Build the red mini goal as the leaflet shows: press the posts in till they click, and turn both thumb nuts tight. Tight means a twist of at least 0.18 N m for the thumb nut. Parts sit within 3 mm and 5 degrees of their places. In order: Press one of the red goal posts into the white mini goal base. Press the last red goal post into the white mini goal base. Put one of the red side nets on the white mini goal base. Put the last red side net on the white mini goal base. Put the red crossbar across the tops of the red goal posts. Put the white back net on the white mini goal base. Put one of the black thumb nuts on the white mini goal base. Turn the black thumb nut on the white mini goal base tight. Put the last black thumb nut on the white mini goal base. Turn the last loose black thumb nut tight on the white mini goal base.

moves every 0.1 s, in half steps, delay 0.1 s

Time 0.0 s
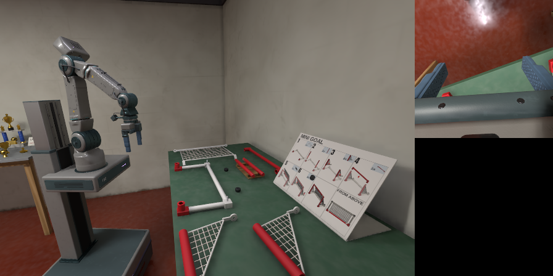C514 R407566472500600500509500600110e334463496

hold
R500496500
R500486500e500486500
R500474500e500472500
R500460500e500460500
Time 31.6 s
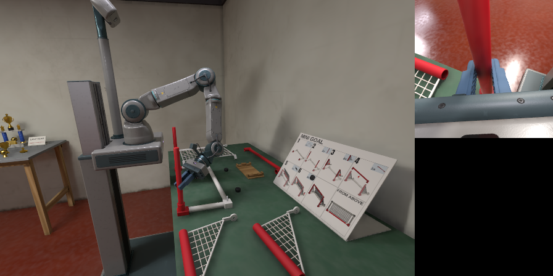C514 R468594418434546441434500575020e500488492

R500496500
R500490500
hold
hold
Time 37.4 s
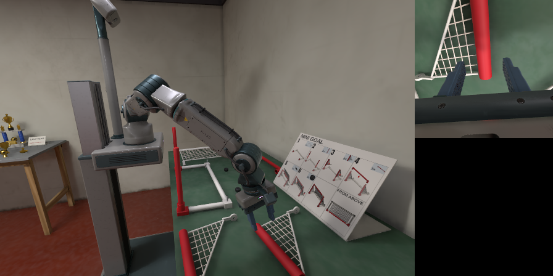C514 R541605374525597508409526468040e459502402

R514554509500502500500
R518564510
R516564509
R513552504
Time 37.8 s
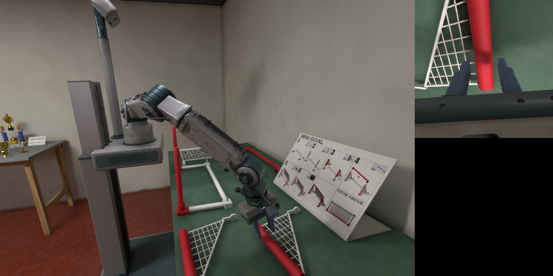C514 R544616376524597508409526469039e462509403

R510538503
R506528502
hold
R502504501
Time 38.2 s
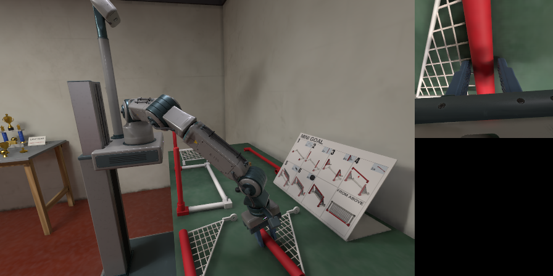C514 R546624377525597508409526469039e465517404

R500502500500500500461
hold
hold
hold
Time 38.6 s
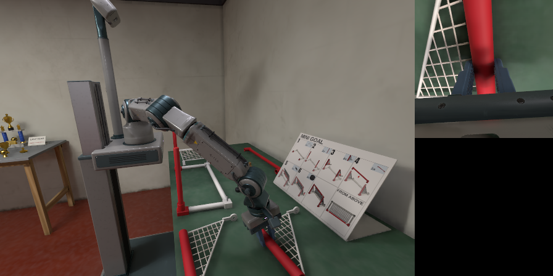C514 R546623377525597508409526469028e465518404

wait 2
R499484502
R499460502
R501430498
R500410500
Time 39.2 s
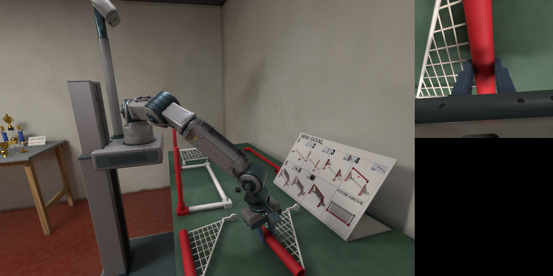C514 R546618377525597508409526469029e465515404

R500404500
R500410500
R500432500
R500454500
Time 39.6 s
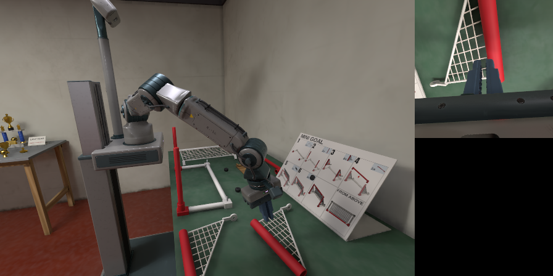C514 R546600377525597508409526469000e462501404

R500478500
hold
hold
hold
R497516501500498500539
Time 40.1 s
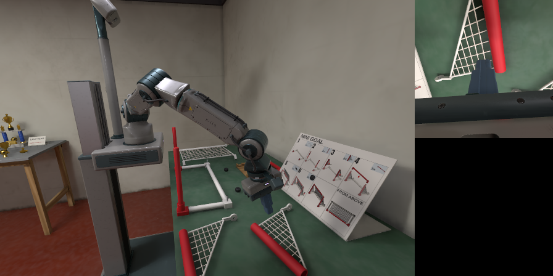C514 R546596377525597508409526469000e461497405

R494536500500494500500
R490562499500490500500
R488576498500486500500
R491582501499486502500
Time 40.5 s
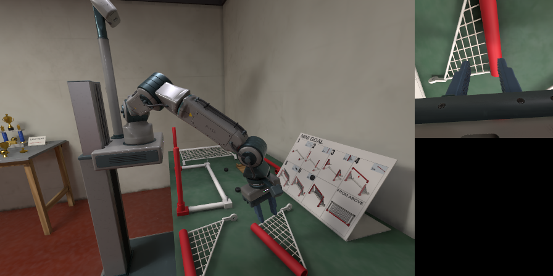C514 R545602377524597509410526465039e461502404

R497576503500490500500
R504564506
R507550504
R509536505
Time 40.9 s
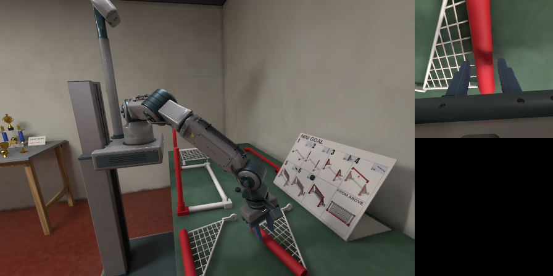C514 R544618377523597511413526459039e463514403

R507526504
R504512501
hold
R500502500
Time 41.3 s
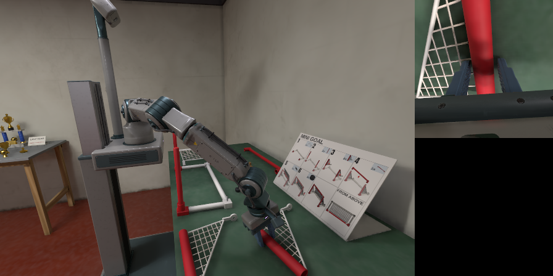C514 R545624378524597511413526459039e465519404

R500502500499500502461
hold
hold
hold
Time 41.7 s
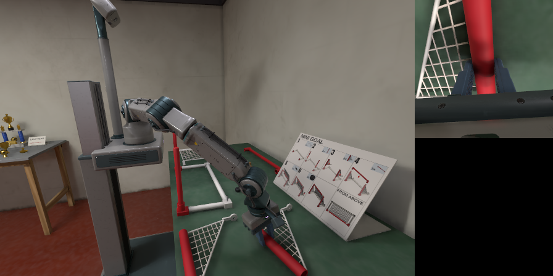C514 R545624378523597511413526459028e465519404

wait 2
R500488500
R500474500
R500458500
R499452502
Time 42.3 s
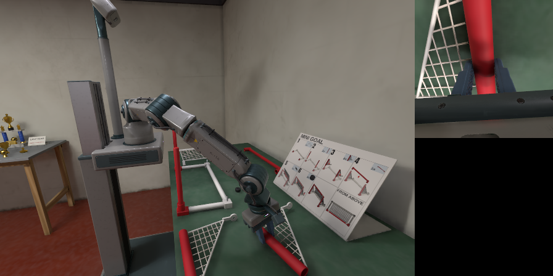C514 R545620378523597511412525459028e465517404

R500456500
R500470500
R500486500
hold
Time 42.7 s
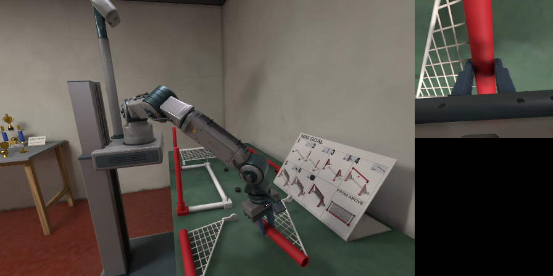C514 R545613378523597511412525459028e464510404

hold
hold
B494500500
B484500500
B471500499
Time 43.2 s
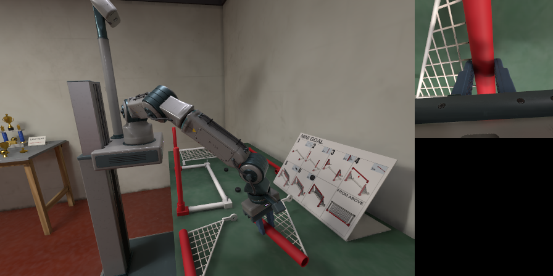C514 R544613378523597511412525459028e463510404

R494496498501500498500 B460500499
B450500499
B442500499
B436500499
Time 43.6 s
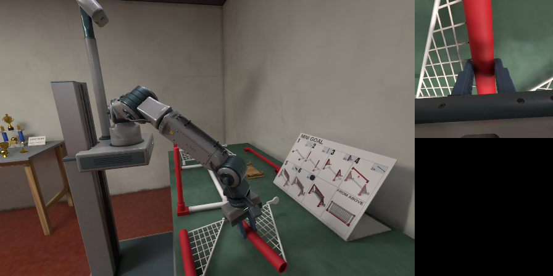C514 R527613373523597511412526459028e448510400

B432500499
B431500499
B431500499
B433500498
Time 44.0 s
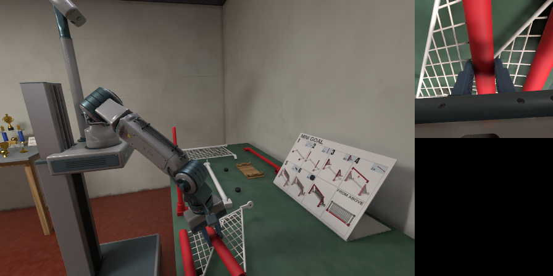C514 R499612367523597511412526459028e421510394

B438500499
B445500499
B454500499
B465500499
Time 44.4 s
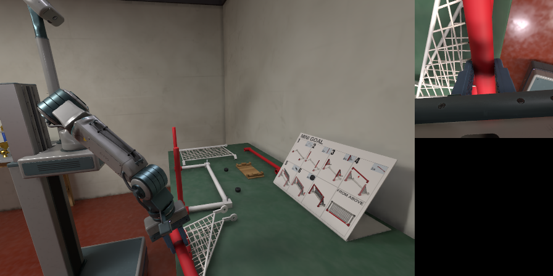C514 R477612362524597511412526460028e395510389

B476500500
R504502501 B488500500
hold
hold
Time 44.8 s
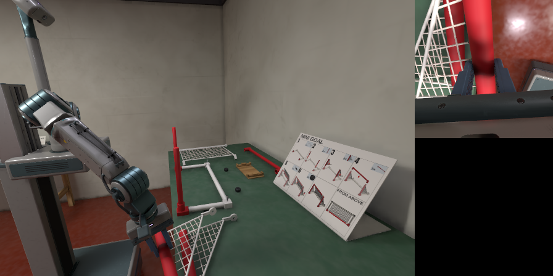C514 R466612360524597511412526460028e384510386

hold
hold
hold
hold
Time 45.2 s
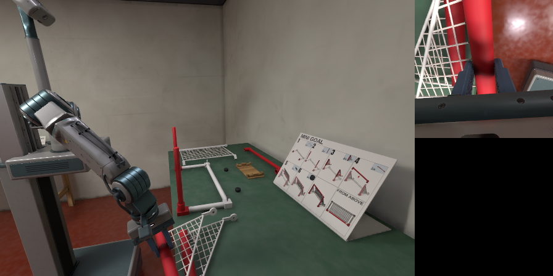C514 R466613360523597511412526460028e385510387

R500478500496500499500
R500454500492502498500
R500422500487502496500
R499402502483502495500
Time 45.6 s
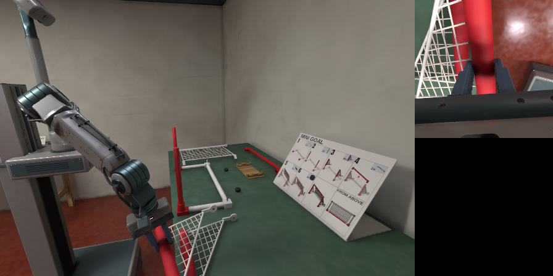C514 R466607360525597507412525460028e384505387

R499388504478502495500
R496386507478502495500
R496386513478502495500
R493386515478502495500
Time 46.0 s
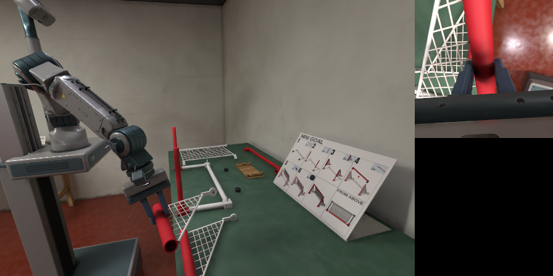C514 R466584361528596492412522457028e381483393

R493386523478502495500
R491388529480502496500
R487392534480504496500
R486394538478504495500
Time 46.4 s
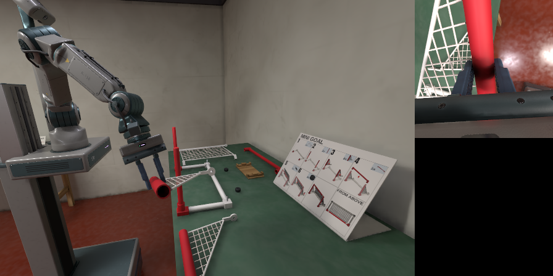C514 R464561366531592477412519455028e378462406

R484398545478502495500
R483400555478502495500
R479408562478502495500
R477414568478502495500
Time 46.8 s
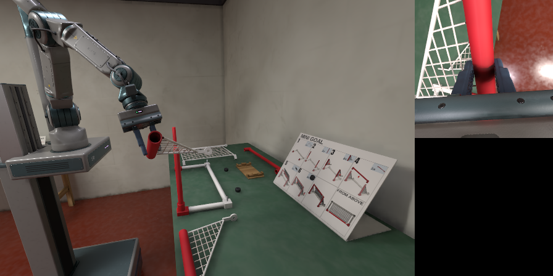C514 R461539376534586463412515455028e372444424

R474422576480504498500
R472430583480504498500
R470444591478502497500
R468456595478502495500
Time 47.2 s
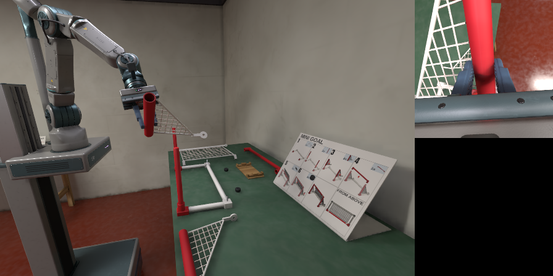C514 R456524392535579450412510454028e364433444

R467472599478504495500
R467488601480504498500
R467510601478502497500
R468530595478502497500
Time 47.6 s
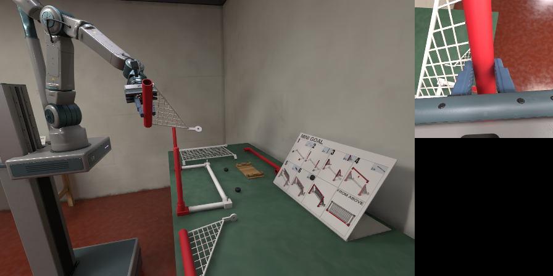C514 R449519413536569438411506455028e356428458

R474552578480504496500
R482566557482504497500e561518498
R490562532486502498500
R495546515490500499500
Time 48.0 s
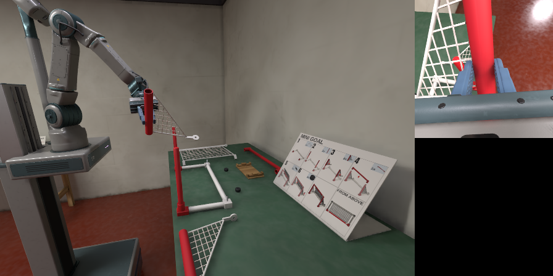C514 R444530428537559428410502456028e362430461

R498524506
hold
hold
hold
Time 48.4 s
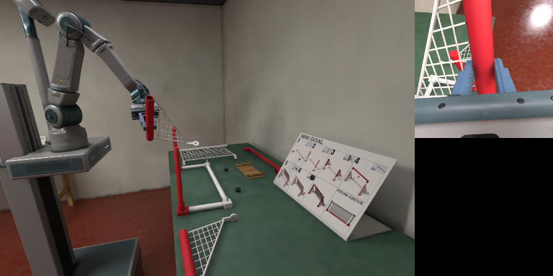C514 R444534429537556426410500456028e369432460

R510498495494502498500
R522498490487502494500
R538498485478500489500
R548496481471500485500
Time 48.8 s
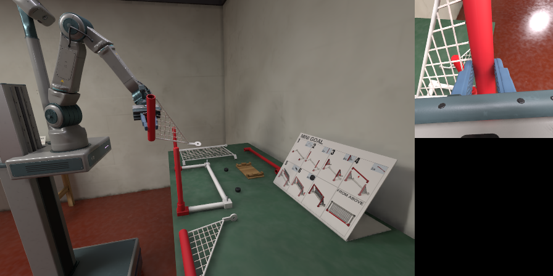C514 R447534428538551423410500456028e372433460

R555494477467500484500
R557496478467498484500
R557494478465498483500
R557494480466500481500
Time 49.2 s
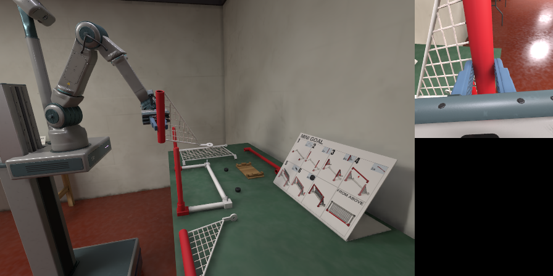C514 R458533423542528414410500456028e386441460

R554494481467500484500
R547498483471500485500
R533506489478498489500
R519516493487498494500
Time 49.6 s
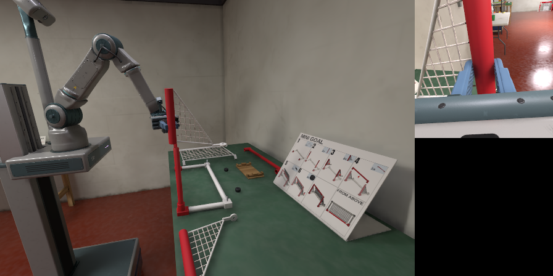C514 R469533419544504410410501456028e399452462

R507518498
R501516498
R498514499
R500514500
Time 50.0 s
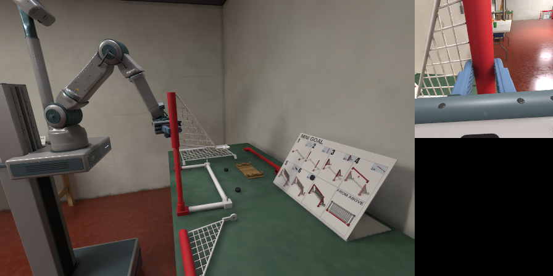C514 R470536419545500410410500455028e404457462

R500514500e509512492
R500512500
hold
hold
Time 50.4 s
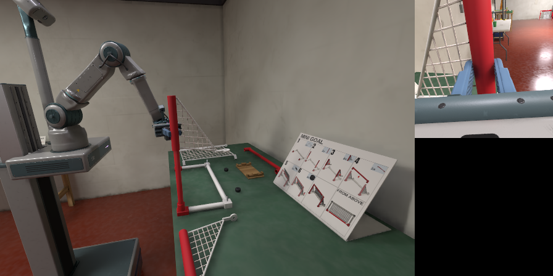C514 R470539418544500410410500456028e406460461

R499500502
hold
R500504500
R500518500
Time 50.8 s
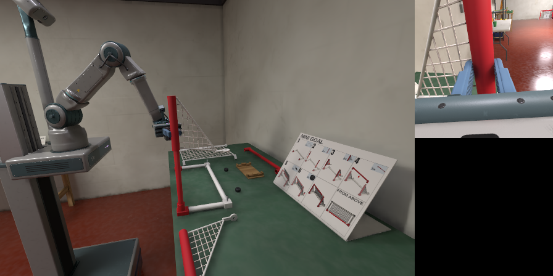C514 R470539419544500410410500456028e406460461

R500538500
R500566500
R500588500
R500600500e551584497
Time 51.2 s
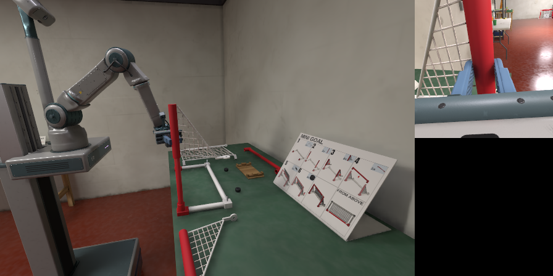C514 R470549419544500410410500456028e410465461

R500604500e549590496
R500606500e544592499
R500606500e539594504
R500600500e531590501
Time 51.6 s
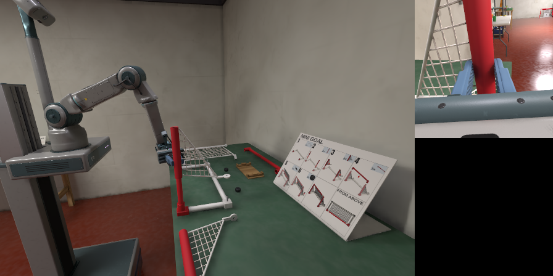C514 R470570419544500410410500456028e421483461

R498588499e524582503
R500570500e516566501
R499552502
R500538500
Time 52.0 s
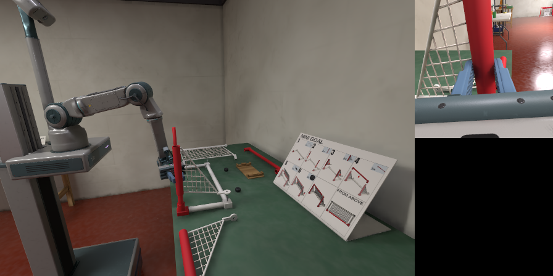C514 R470587419544500410410500456028e426500462

R500530500
R500518500
hold
hold
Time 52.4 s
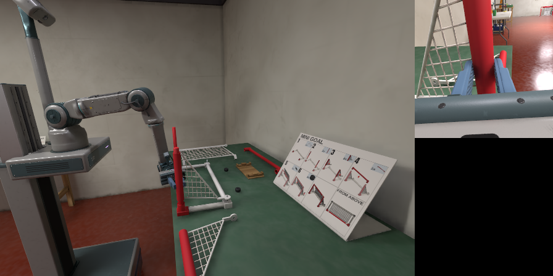C514 R470593419544500410410500456028e427506462

R500508500
R500518500
R500524500
R500520500
R500512500
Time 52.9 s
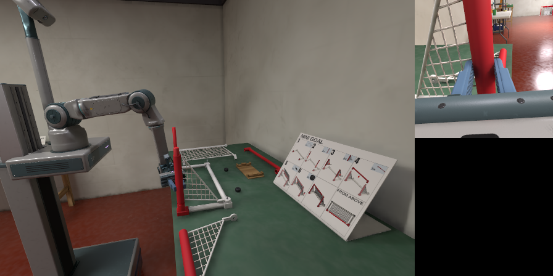C514 R470596419544500410410500456028e427509463

hold
hold
R497502501502500501516
R497500503
